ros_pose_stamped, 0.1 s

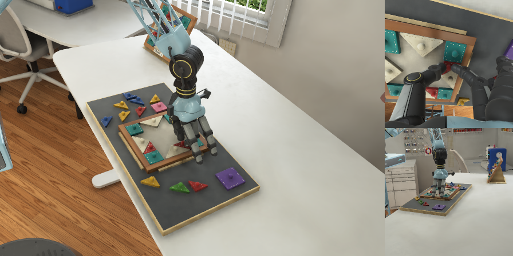R 666 -51 67, 2 -6 -100, 16 -99 6, 10, tips 0 -18 176, 30 111 167, 0 15 178, -30 112 167. Base. Camera 229 -751 822, 42 63 -65, 87 -49 8
pose: {position: {x: 0.6658, y: -0.0508, z: 0.0668}, orientation: {x: 0.996, y: 0.082, z: 0.006, w: 0.029}}
gripper: {position: 0.0102}
thumb: {thumb_x: 0.0000, thumb_y: -0.0183, thumb_z: 0.1761}
index: {index_x: 0.0303, index_y: 0.1109, index_z: 0.1674}
middle: {middle_x: 0.0000, middle_y: 0.0153, middle_z: 0.1783}
ring: {ring_x: -0.0303, ring_y: 0.1118, ring_z: 0.1674}
base: {forward: 0.0000, left: 0.0000, turn_left: 0.000}

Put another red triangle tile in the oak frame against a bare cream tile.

pose: {position: {x: 0.6658, y: -0.0516, z: 0.0717}, orientation: {x: 0.996, y: 0.082, z: 0.006, w: 0.029}}
gripper: {position: 0.0149}
thumb: {thumb_x: 0.0000, thumb_y: -0.0213, thumb_z: 0.1761}
index: {index_x: 0.0303, index_y: 0.1108, index_z: 0.1674}
middle: {middle_x: 0.0000, middle_y: 0.0188, middle_z: 0.1784}
ring: {ring_x: -0.0303, ring_y: 0.1125, ring_z: 0.1678}
base: {forward: -0.0001, left: 0.0000, turn_left: 0.000}
